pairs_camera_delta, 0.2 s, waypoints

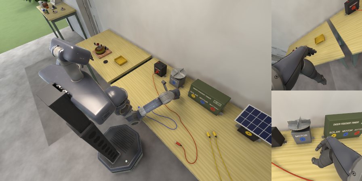R 283 16 1047, -6 5 100, 97 -25 7, 15, tips 14 26 124, 15 68 125, 6 44 74, -10 41 66, -21 40 59. L -433 -248 1172, 12 63 77, -61 66 -44, 96, tips 15 12 123, 21 -106 124, 4 -106 125, -13 -107 122, -28 -104 102. Base. Camera 925, -12 -63 -77

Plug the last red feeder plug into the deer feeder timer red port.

R: position x=+56 y=+93 z=-77 rotation rx=-3.4 ry=-20.7 rz=-26.0 grip=-1 thumb thumb_x=+0 thumb_y=+1 thumb_z=-1 index index_x=+0 index_y=+0 index_z=+0 middle middle_x=+0 middle_y=+0 middle_z=+0 ring ring_x=+0 ring_y=+0 ring_z=+0 little little_x=+0 little_y=+0 little_z=+0 | L: position x=+1 y=+0 z=+0 rotation rx=+0.1 ry=+0.0 rz=+0.0 | base forward=+0 left=-1 turn_left=+0.0
